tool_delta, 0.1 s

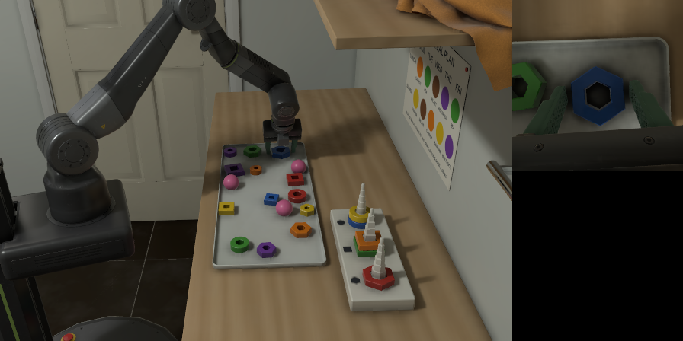R 54 795 1511, -3 89 46, 100 0 7, 67. Base. Camera 1619, -1 50 87, 100 3 0

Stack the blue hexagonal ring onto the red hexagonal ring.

R499500502500500500500
